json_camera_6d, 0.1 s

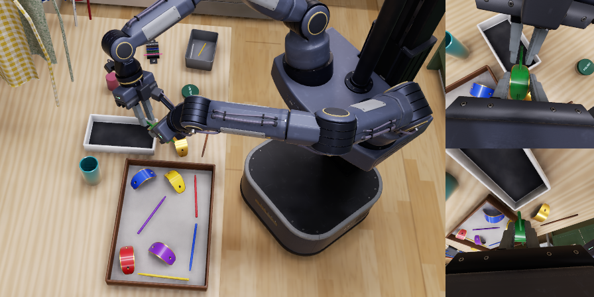R -207 -80 1387, 21 76 61, 61 -59 53, 18. L -172 -55 1376, -50 12 86, 62 -65 44, 34. Camera 1270, 6 -52 -85
{"right": {"position": [-0.207, -0.080, 1.387], "rotation": [-0.763, -0.258, 0.592, 0.610, -0.593, 0.527], "gripper": 0.018}, "left": {"position": [-0.172, -0.055, 1.376], "rotation": [-0.611, -0.750, -0.252, 0.615, -0.651, 0.445], "gripper": 0.034}}

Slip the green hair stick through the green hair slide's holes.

{"right": {"position": [-0.217, -0.095, 1.383], "rotation": [-0.763, -0.259, 0.593, 0.610, -0.592, 0.526], "gripper": 0.018}, "left": {"position": [-0.172, -0.055, 1.375], "rotation": [-0.611, -0.750, -0.253, 0.615, -0.651, 0.445], "gripper": 0.000}}
